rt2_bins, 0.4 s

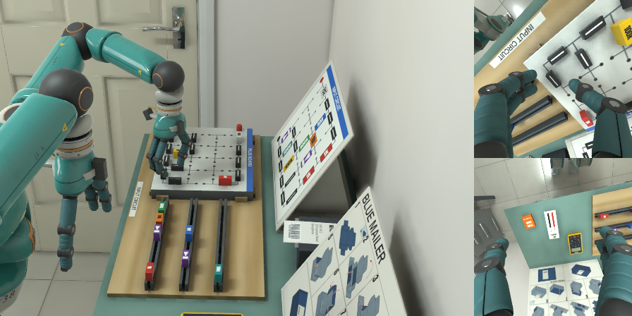R 372 -146 305, 0 0 -100, 0 100 0, 126, tips 0 -75 146, 12 74 147, -12 74 147. L 366 397 91, -1 -1 -100, 54 84 -2, 45, tips 0 32 145, 12 -31 147, -12 -31 146. Base. Camera 730 -906 931, -13 84 -52, 99 16 2

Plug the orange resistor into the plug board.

0 128 128 128 128 128 128 0 128 128 128 128 128 128 128 128 128 132 81 128 129 127 68 164 128 128 128 128 128 128 128 128 128 128 128 128
